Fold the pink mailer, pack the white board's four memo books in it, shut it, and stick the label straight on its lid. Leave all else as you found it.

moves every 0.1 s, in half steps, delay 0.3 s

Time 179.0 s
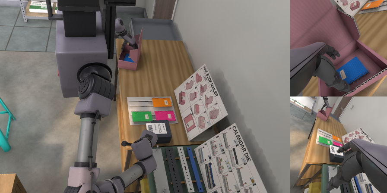C547 R538757409505599514533486593065t515492624i525600626m505543574r489540566l473538559e483693319 L510783626500600500403500524088t515504625i525402626m505401625r489460564l473461557e444705577

L454488470498548501500t500502500i500498500m500498501r500500501
L453494448498548501500
L454498430500548500500t500503500i500498500m500497500
L458500416500546500500
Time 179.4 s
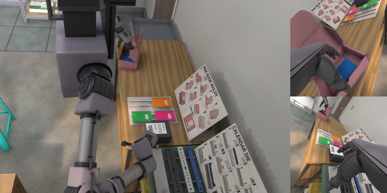C547 R538757409505599514533486593065t515492624i525600626m505543574r489540566l473538559e483693319 L501780621500600500417500556090t515506625i525400626m505401625r489460566l473462559e441700579

L472498403498542501500i500499500
L483498389498540501500
L493500379497540500500
L501500366497540500500
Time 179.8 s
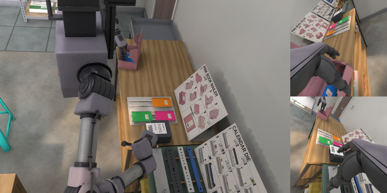C547 R538757409505599514533486593065t515492624i525600626m505543574r489540566l473538559e483693319 L492779603500600501441499581096t515509624i526398626m505398625r489460566l473462559e431690581

L508500363498538501500
L516498359498536501500
L524498363499534498500
L529500377499528498500
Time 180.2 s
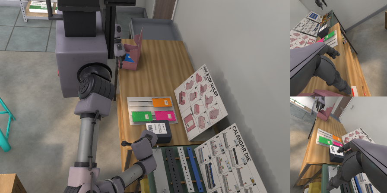C547 R538757409505599513533486593065t515492624i525600626m505543574r489540566l473538559e483693319 L492779575499600501467499594096t515509624i526398626m505398625r489460566l473462559e428684583

L537500394499522498500
L545500418498516501500
L549500442498508501500
L552500460
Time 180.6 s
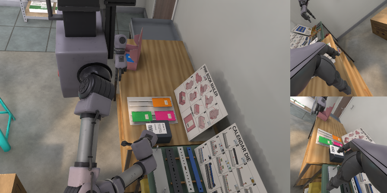C547 R538757409505599513533486593065t515492624i525600626m505543574r489540566l473538559e483693319 L498779548501600500489500599096t515509624i526398626m505398625r489460566l473462559e427702573

L555502473
L562504475500500500500
L571506474
L579508475
